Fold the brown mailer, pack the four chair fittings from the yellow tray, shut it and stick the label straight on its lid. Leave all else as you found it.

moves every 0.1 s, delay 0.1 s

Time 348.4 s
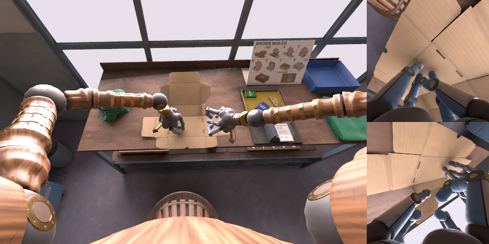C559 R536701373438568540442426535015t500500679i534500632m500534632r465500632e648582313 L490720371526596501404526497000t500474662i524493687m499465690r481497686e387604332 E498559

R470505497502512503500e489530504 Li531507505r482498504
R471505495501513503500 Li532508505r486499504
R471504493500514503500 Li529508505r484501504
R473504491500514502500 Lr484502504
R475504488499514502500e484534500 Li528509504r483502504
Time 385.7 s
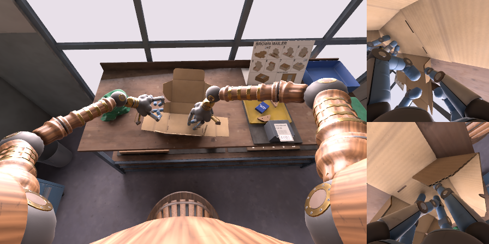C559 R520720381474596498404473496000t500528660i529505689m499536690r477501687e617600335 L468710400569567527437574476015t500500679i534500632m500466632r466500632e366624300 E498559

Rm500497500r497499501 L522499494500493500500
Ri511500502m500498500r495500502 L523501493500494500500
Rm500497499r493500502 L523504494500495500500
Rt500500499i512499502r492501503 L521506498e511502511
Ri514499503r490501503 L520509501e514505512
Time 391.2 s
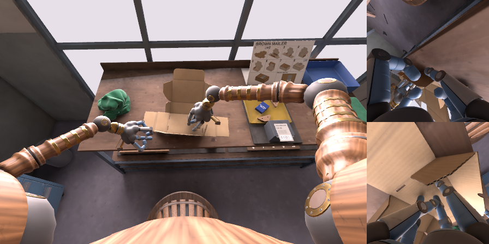C559 R520719381473596498404473496000t500527661i538505691m499535690r467503690e617600335 L450720355571570506430572494015t500500678i534500632m500466632r466500632e351625271 E498559

Ri500497500r495491498
Ri500497500r491491499 L501501501
Ri500497500r493491500
Ri501497500r495491500 L501500500
Rr496492501
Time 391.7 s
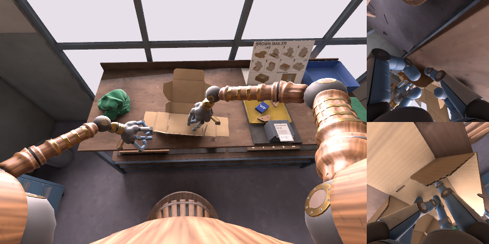C559 R520719380473596497404473496000t500527661i536505691m499535690r461503688e617601336 L450720356571570506431572494015t500500678i534500632m500466632r466500632e351625272 E498559

Rr497492501
Ri498497499r498492502 Lr507500502
Ri497497499r499492502
Ri494497499r500492502 Lr499500505
Ri494497499 Lr495500506
Ri492497498r500492501 Lr494500507
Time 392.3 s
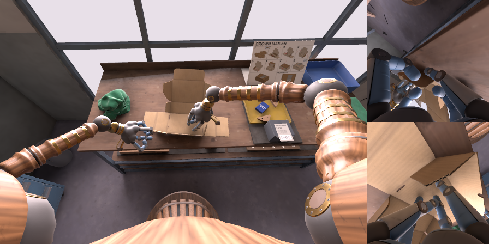C559 R520719381473596498404473496000t500527661i537505691m499535690r463503689e617600336 L450720356571570506431572494015t500500678i534500632m500466632r469500636e351625272 E498559

Ri491497498 Lr497500506
Ri490497498r500493501 Lr498500505
Rr501493501 Lr498500505
Ri488497497 Lr497500505
Rr503493500 Lr497500505
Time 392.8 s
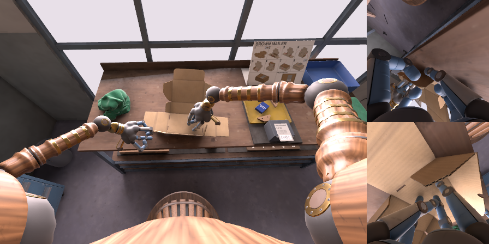C559 R520719381473596499404473496000t500527661i537505691m499535690r465503690e617600336 L450720356571570506431572494015t500500678i534500632m500466632r464500645e351625272 E498559

Ri487497497r503493499 Lr497500505
Ri491497498r502493499 Lr498500505
Rr503493499 Lr497500505
Ri496497499r500493500 Lr507500503
Rr501493500 Lr502500504
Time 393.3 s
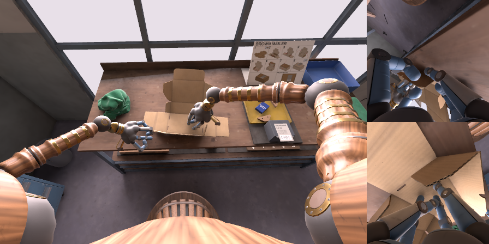C559 R520719381473596501404473496000t500527661i528505689m499535690r467503690e618600335 L450720356571570506431572494015t500500678i534500632m500466632r460500653e351625271 E498559

Ri497497499 Lr487500506
Ri498497499 Lr487500506
Ri499497499r500493500 Lr486500505
Ri499497500r499493500 Lr490500504
Lr491500504
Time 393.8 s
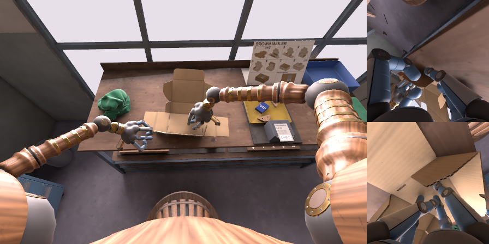C559 R520720381473596501404473496000t500527661i529505688m499535690r468503690e618600335 L450720356571570506431572494015t500500678i534500632m500466632r449500661e351625271 E498559

Ri498497500 Lr493500504
Ri501497500r500494500 Lr495500504
Ri502497500 Lr495500503
Rr501494500 Lr495500503
Lr495500503
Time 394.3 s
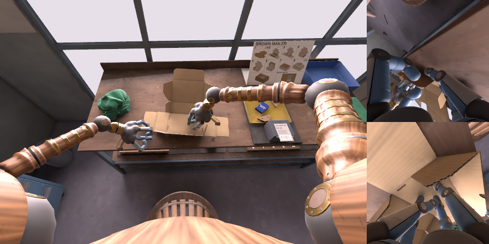C559 R520720381473596501404473496000t500527661i529505688m499535690r468503690e618600335 L450720356571570506431572494015t500500678i534500632m500466632r439500667e351625271 E498559

Ri503497501 Lr495500503
Rr499494500 Lr495500503
Rr498494500 L504500501502500500500r495500503
L508501503503500500500r495500503
Ri502496501r500494499 L510502503503500500500r495500503
